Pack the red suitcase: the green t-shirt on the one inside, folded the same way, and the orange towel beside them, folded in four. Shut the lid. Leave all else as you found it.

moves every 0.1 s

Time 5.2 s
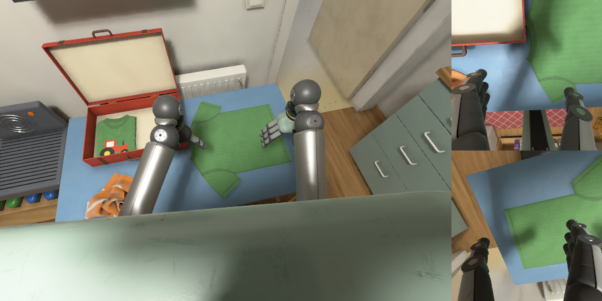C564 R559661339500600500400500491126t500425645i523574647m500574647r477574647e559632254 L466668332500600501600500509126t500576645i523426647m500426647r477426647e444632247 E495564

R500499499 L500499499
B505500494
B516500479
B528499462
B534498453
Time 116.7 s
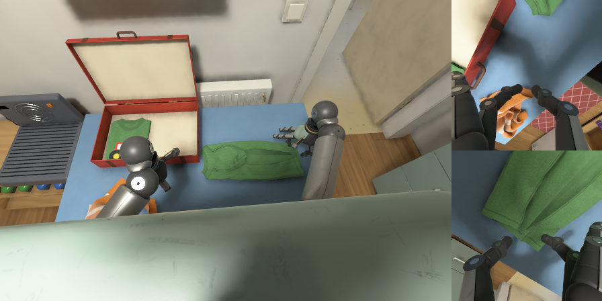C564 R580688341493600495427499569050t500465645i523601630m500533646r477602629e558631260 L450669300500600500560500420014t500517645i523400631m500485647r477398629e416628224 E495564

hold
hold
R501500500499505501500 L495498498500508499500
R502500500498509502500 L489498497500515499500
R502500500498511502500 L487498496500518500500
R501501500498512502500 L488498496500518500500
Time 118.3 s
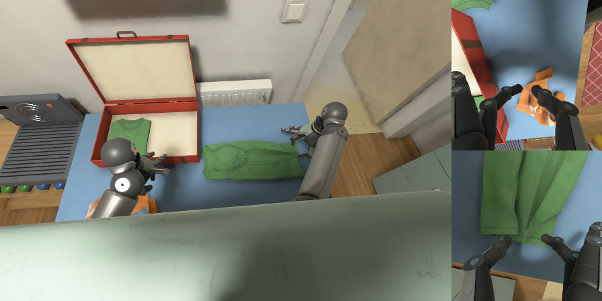C564 R581690342479598494465498594050t500465645i523601630m500533646r477602629e555630264 L440668299500600500483500401014t500517645i523400631m500485647r477398629e420628216 E495564

R500501499500507502500 L497499499500515499500
R501502499500507502500 L497499499500515500500
R501502499499506502500 L498500499500514500500
R501501499499506502500 L498500499500513500500
R501501499500506502500 L498500499500513500500
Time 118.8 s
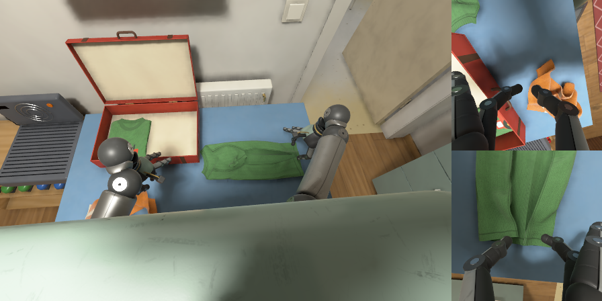C564 R582691342474597496477498597050t500465645i523601630m500533646r477602629e554629265 L438668299500600500457500410014t500517645i523400631m500485647r477398629e423629215 E495564

R501501499500506502500 L498499499500513500500
R500501499500506502500 L499499499500512500500
R500502499500505501500 L499499499500511500500
R500502499500505501500 L499500499500511500500
R500501499500505502500 L499500499500510500500
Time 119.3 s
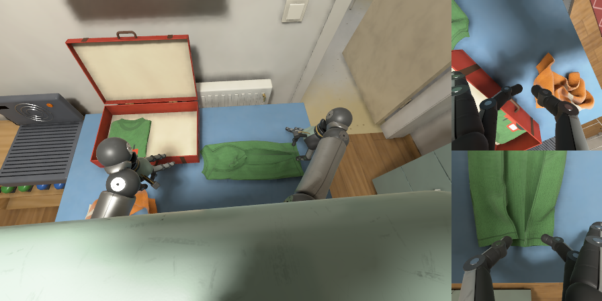C564 R582692341471596498488498599050t500465645i523601630m500533646r477602629e552629266 L438668299500600500438500422014t500517645i523400631m500485647r477398629e425629214 E495564

R500501499500504502500 L500499499500510500500
R500501499500504501500 L500499499500509500500
hold
hold
hold
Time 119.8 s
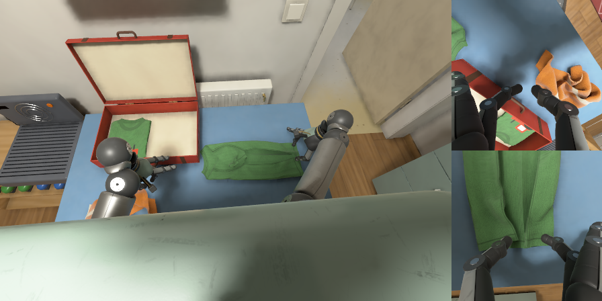C564 R582693341469595500493498600050t500465645i523601630m500533646r477602629e551629266 L438668299500600499429500430014t500517645i523400631m500485647r477398629e426629214 E495564

R501501498t500503500m500497500
R501504497t500504499i500501499m500495499r500499501
R500506496t500502500m500499500r500501500 L500499499501501500500
R500507496t500502500m500498500
R500507497t500506499i500500499m500492499r500498502 L500499499500500500500
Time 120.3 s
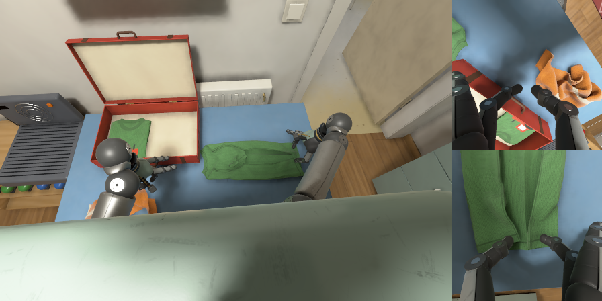C564 R582696340469595500493498600043t500468645i523601631m500529646r477603629e552629265 L438668299500600500428500430014t500517645i523400631m500485647r477398629e426629213 E495564

R500507498t500502500i500502498m500498500r500499500
R500507499t500499500i500504497m500502501
R500505499t500498500i500503498m500504501r500502498
R500502499i500503497r500502498
R500501499i500501499
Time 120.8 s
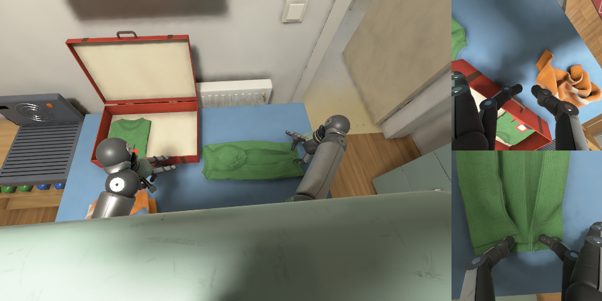C564 R582698340469595500493498600041t500470644i523601631m500528647r477599632e553629265 L438668299500600500428500430014t500517645i523400631m500485647r477398629e426629214 E495564

Rt500498501m500502500
Ri500503497
Rt500500501i500502498m500499500r500504496
Rt500504500m500495500
Rt500505500
Rm500495500
R500501499t500505500m500495500
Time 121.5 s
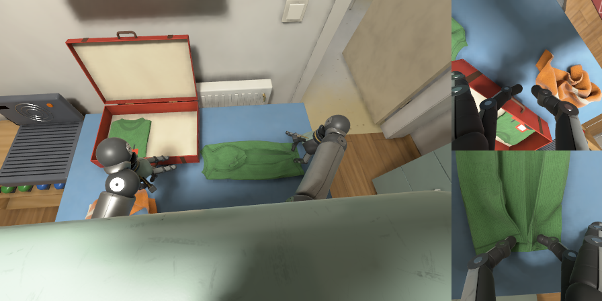C564 R582698340469595500493498600034t500473645i523600631m500524646r477598633e553629265 L437668299500600500428500430014t500517645i523400631m500485647r477398629e426629214 E495564

Rt500505500
Rm500495500
Rt500505500m500495500
hold
Rt500505500m500495500
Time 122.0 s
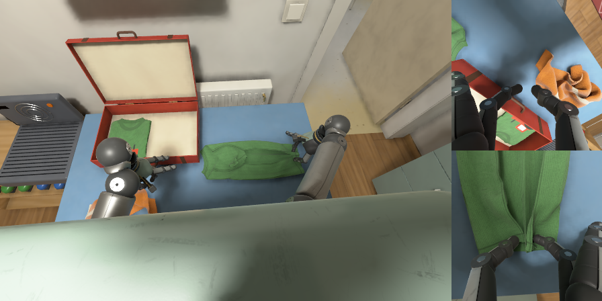C564 R582698340469595500493498600023t500478645i523600631m500519646r477598633e553629265 L438668299500600500428500430014t500517645i523400631m500485647r477398629e426629214 E495564

Rm500495500
Rt500504500
Rt500504500m500495500
Rt500504500m500495500
Rt500505500m500495500
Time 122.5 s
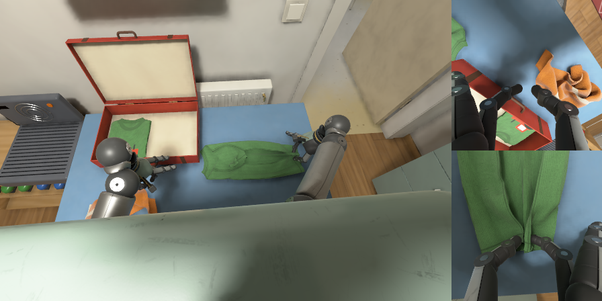C564 R582698340469595500493498600013t500482645i523600631m500513647r477598633e553629265 L438668299500600500428500430014t500517645i523400631m500485647r477398629e426629214 E495564

Rm500495500
Rt500505500m500495500
Rt500505500m500494500
Rt500505500m500494500
Rt500501499m500497499
Rt500507497i500501499m500489495r500504497
Rt500512495i500498501m500482491r500501499
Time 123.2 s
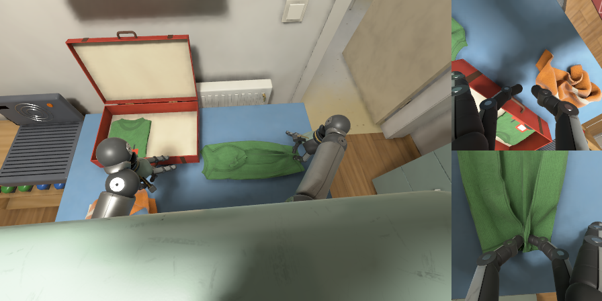C564 R582698340469595500493498600005t500486645i523600632m500508647r477599632e553629265 L438668299500600500428500430014t500517645i523400631m500485647r477398629e426629214 E495564

Rt500515494i500495504m500478489r500497503
Rt500515494i500494505r500493505
Ri500495503r500494505
Ri500497502r500493505
Ri500497502r500493504
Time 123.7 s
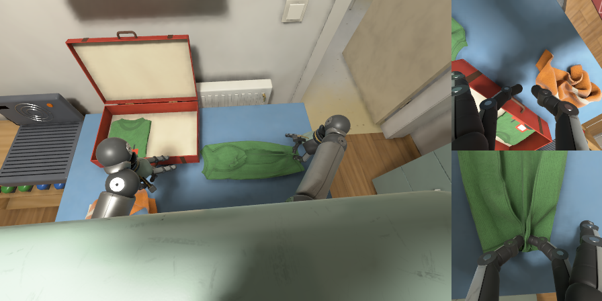C564 R582698340469595500493498600004t500487645i523591639m500508647r477591638e553629265 L438668299500600500428500430014t500517645i523400631m500485647r477398629e426629214 E495564

Ri500494504r500495503
Ri500495503r500495503
Ri500497502r500493504
Ri500499501r500494503
Ri500498501
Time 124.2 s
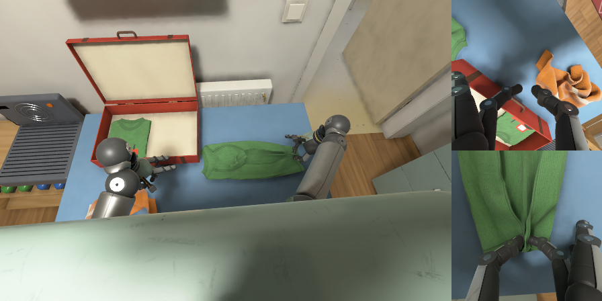C564 R582698340469595500493498600004t500487645i523586642m500508647r477582643e553629265 L438668299500600500428500430014t500517645i523400631m500485647r477398629e426629214 E495564

Ri500500499r500497501
Ri500502499r500497501
Ri500499500r500497501
Ri500497502
Ri500501499
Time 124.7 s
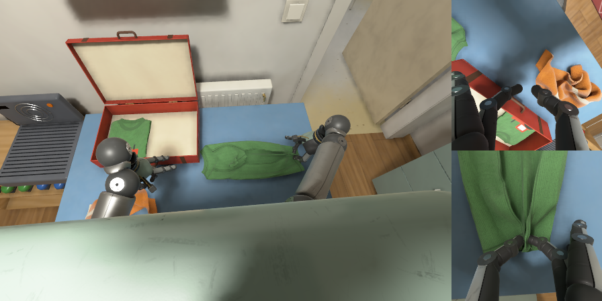C564 R582698340469595500493498600004t500487645i523582645m500508647r477578645e553629265 L438668299500600500428500430014t500517645i523400631m500485647r477398629e426629214 E495564

hold
hold
hold
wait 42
R502500499
R505499499
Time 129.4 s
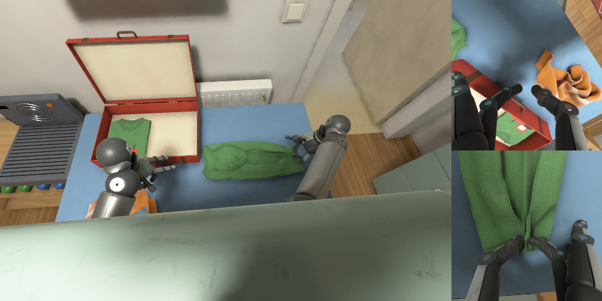C564 R583698340469595500493498600004t500487645i523584643m500508647r477578645e553629265 L438668299500600500428500430014t500517645i523400631m500485647r477398629e426629214 E495564

R507497499
R508496499499500500500
R509495499
R509494500499500499500
R508494500
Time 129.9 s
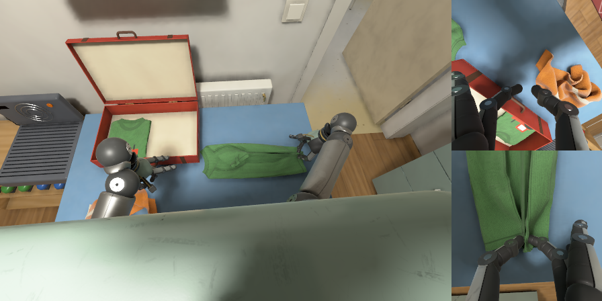C564 R587696340470595498493499600003t500487645i523584643m500508647r477578645e555629266 L437668299500600500428500430014t500517645i523400631m500485647r477398629e426629214 E495564

R507495499499499499500
hold
R502499499500500499500
hold
hold
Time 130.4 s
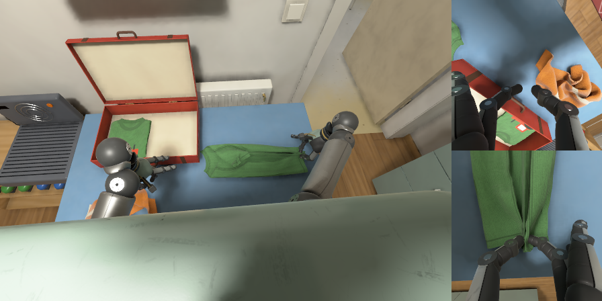C564 R588695340471596498493500600003t500487645i523584643m500508647r477578645e556629266 L437668299500600500428500430014t500517645i523400631m500485647r477398629e426629214 E495564

hold
R498494499500500499500
R496489499500500498500
R494486500501500497500
R493485499501500496500 L500500499
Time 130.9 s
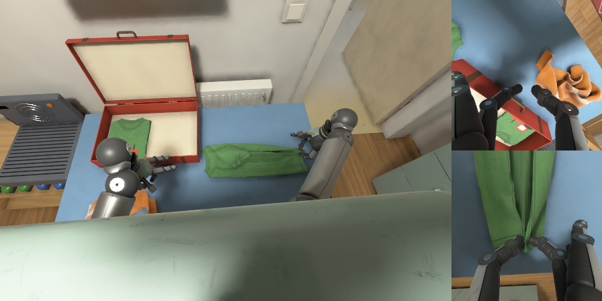C564 R586691340475597499493500600003t500487645i523584643m500508647r477578645e554629265 L437668299500600500428500430014t500517645i523400631m500485647r477398629e426629213 E495564

R492484499500500496500
R491483499500500496500
R489482499500500496500
R487482498500500496500
R484481499500500496500
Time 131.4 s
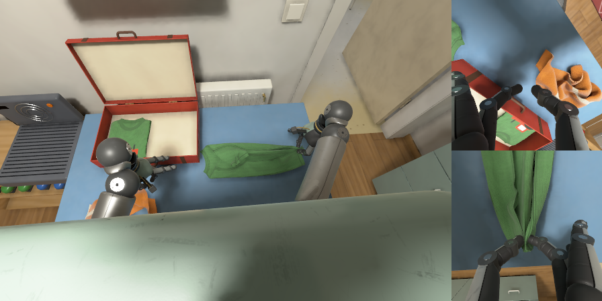C564 R580681340483598499493500600003t500487645i523584643m500508647r477578645e553631260 L437668299500600500428500430014t500517645i523400631m500485647r477398629e426629214 E495564

R483481499500500497500
R481481499501500497500
R480483498500500496500
R479485498500500496500
R479486499500500496500
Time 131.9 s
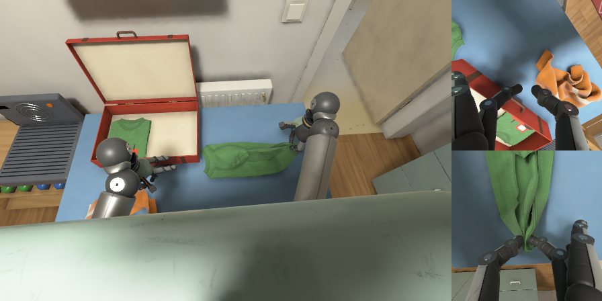C564 R569672339490600499493500600003t500487645i523584643m500508647r477578645e552631255 L437668299500600500428500430014t500517645i523400631m500485647r477398629e426629214 E495564

R478487498500500496500
R478488498500500497500
R478488499500499497500
R478489499501499497500
R478491498501500497500
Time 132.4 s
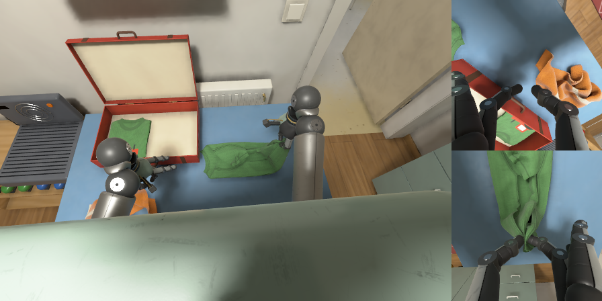C564 R557666339497600500492500600003t500487645i523584643m500508647r477578645e554632252 L438668299500600500428500430014t500517645i523400631m500485647r477398629e426629214 E495564

R479492498500501498500
R480492498500500498500
R481493499500500498500
R482495498500500498500
R483496498500500498500
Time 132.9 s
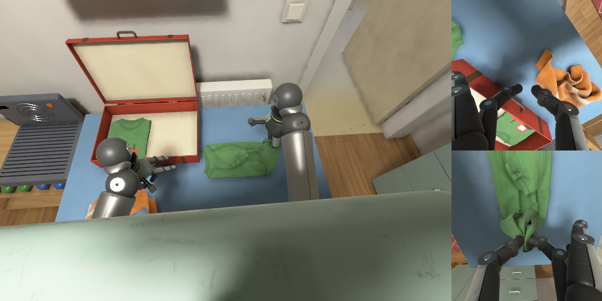C564 R548663338501600500493500600003t500487645i523584643m500508647r477578645e556632253 L438668299500600500428500430014t500517645i523400631m500485647r477398629e426629214 E495564

R485497498500500498500
R488497499
R493498499
hold
hold
hold
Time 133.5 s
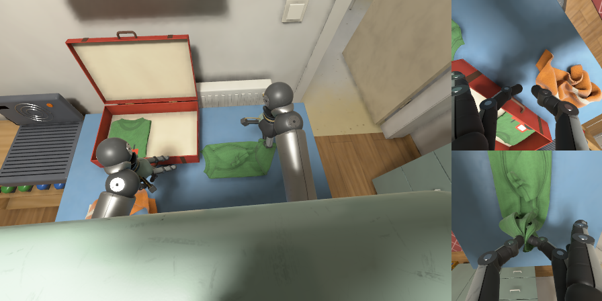C564 R542662338503600500493500600003t500487645i523584643m500508647r477578645e556632254 L438668299500600500428500430014t500517645i523400631m500485647r477398629e426629214 E495564

hold
hold
hold
R501499499500500499500
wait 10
R504500500
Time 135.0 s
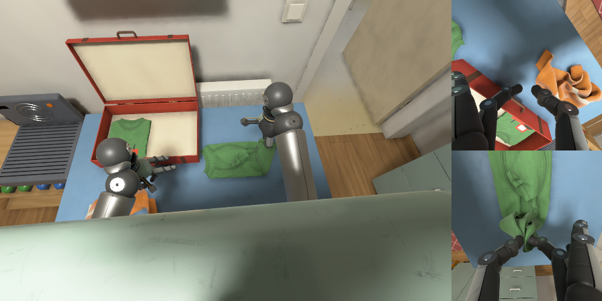C564 R543662338504600500493500600003t500487645i523585643m500508647r477578645e556632254 L438668299500600500428500430014t500517645i523400631m500485647r477398629e426629214 E495564

R509501500500500501500
R513502500500500502500
R514503499
R515503499500500502500
R516504499
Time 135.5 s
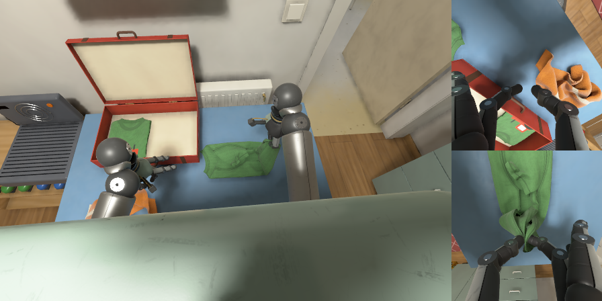C564 R549664338501600500493500600003t500487645i523585643m500508647r477578645e556632253 L438668299500600500428500430014t500517645i523400631m500485647r477398629e426629214 E495564

R517504500500500502500
R517505500
R518506500501500502500
R519507500500500502500
R519507499500500502500
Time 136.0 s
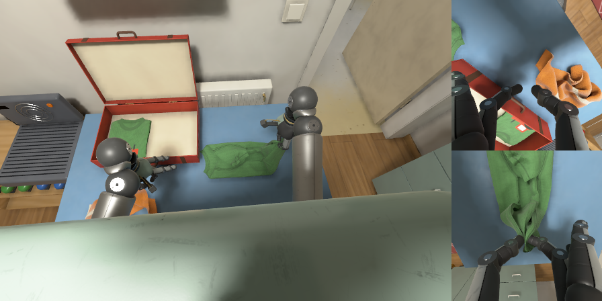C564 R557667339498600500493500600003t500487645i523585643m500508647r477578645e555632252 L438668299500600500428500430014t500517645i523400631m500485647r477398629e426629214 E495564

R519508500500500502500
R520509499500500502500
R520509500500500502500
R520510499500500502500
R519511499500500502500
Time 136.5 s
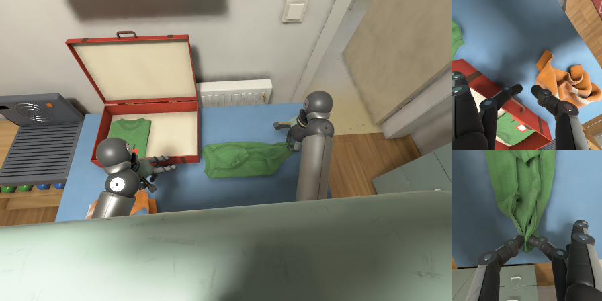C564 R569672339493600499493500600003t500487645i523585643m500508647r477578645e555632253 L438668299500600500428500430014t500517645i523400631m500485647r477398629e426629214 E495564

R518513500500500502500
R518514500500500502500
R517514500501500502500
R517514499500500502500
R516515499500500502500
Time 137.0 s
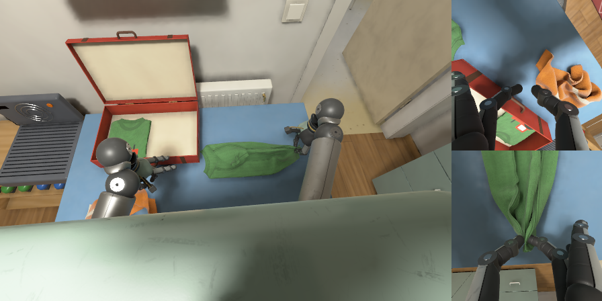C564 R578680339489599499493500600003t500487645i523585643m500508647r477578645e555632255 L437668299500600500428500430014t500517645i523400631m500485647r477398629e426629214 E495564

R516514499500500502500
R516513499500500502500
R516513499
R515513499500500501500
R515512499501500502500
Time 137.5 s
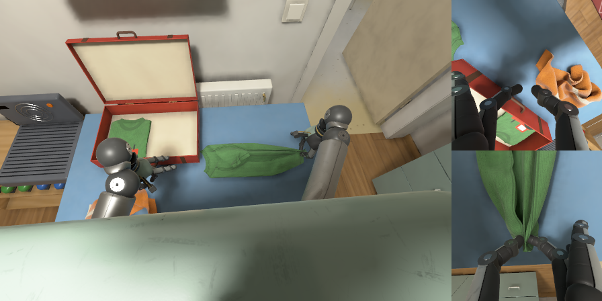C564 R586688339485599498493501600003t500487645i523585643m500508647r477578645e557631258 L437668299500600500428500430014t500517645i523400631m500485647r477398629e426629214 E495564

R514509499501500502500
R513507498500500501500
R512505498
R512503499
R512502499
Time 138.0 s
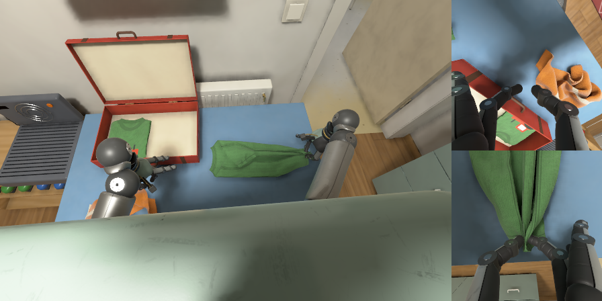C564 R593692339483599498492500600003t500487645i523585643m500508647r477578645e560631261 L437668299500600500428500430014t500517645i523400631m500485647r477398629e426629214 E495564

R511501499
R506500499
hold
hold
hold
hold
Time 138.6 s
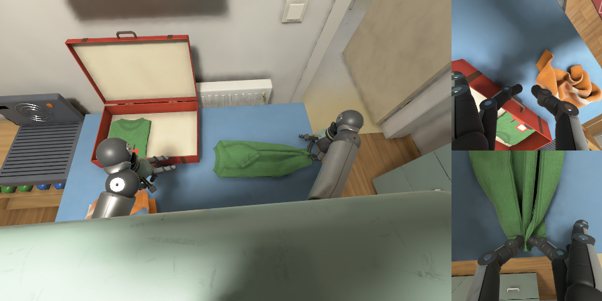C564 R596693339483599499492500600003t500487645i523585643m500508647r477578645e561631262 L437668299500600500428500430014t500517645i523400631m500485647r477398629e426629214 E495564

R498495499
R495490499
R493487499500500499500
R492486499
R491486499500500499500
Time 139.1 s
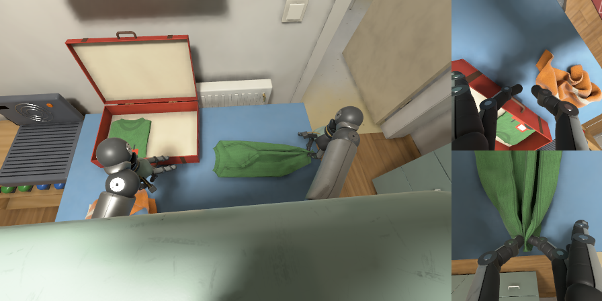C564 R593687339484599499493500600003t500487645i523585643m500508647r477578645e559631261 L437668299500600500428500430014t500517645i523400631m500485647r477398629e426629214 E495564

R491486499500500499500
R489485499500500498500
R488484499500500498500
R486484499500500498500
R485484499500500498500
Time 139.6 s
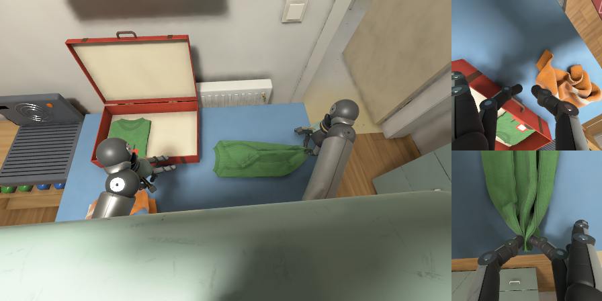C564 R586679339488599499493500600003t500487645i523585642m500508647r477578645e557631258 L437668299500600500428500430014t500517645i523400631m500485647r477398629e426629214 E495564

R483484499500500498500
R482485499500500498500
R480485499501500497500e495500495
R479486499501500497500
R477487498500500497500
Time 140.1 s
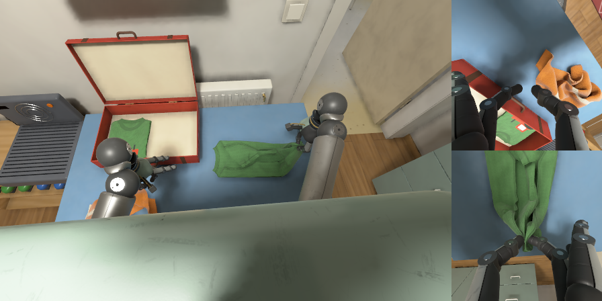C564 R576672339494600500493500600003t500487645i523585642m500508647r477578645e554632255 L437668299500600500428500430014t500517645i523400631m500485647r477398629e426629214 E495564

R477488498500500498500
R476488499500500498500
R474488499500500497500
R474489499500500497500
R473490498500500497500
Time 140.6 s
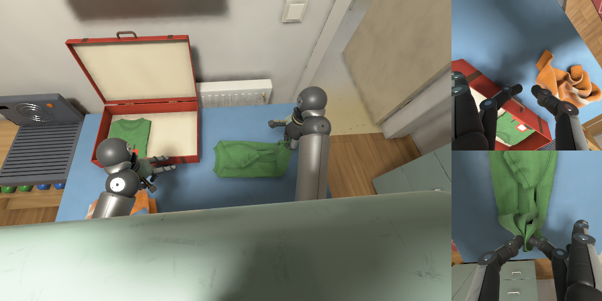C564 R562666338499600500493500600003t500487645i523585642m500508647r477578645e555632252 L438668299500600500428500430014t500517645i523400631m500485647r477398629e426629214 E495564

R473491498500500497500
R472493499500500498500
R472496499500500498500
R472498499500500497500
R473501499501500496500
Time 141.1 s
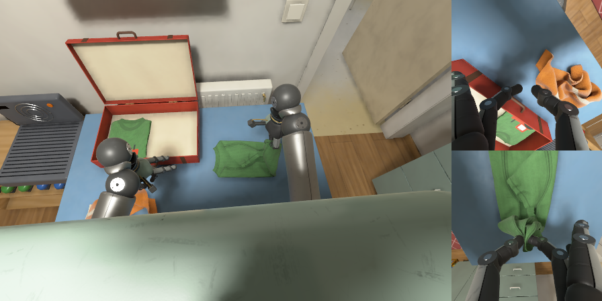C564 R547664338506600500493500600003t500487645i523585642m500508647r477578645e557632253 L438668299500600500428500430014t500517645i523400631m500485647r477398629e426629214 E495564

R472504499501500496500
R473506498500500496500
R473508498500500496500
R474509499501500496500
R475509499501499496500
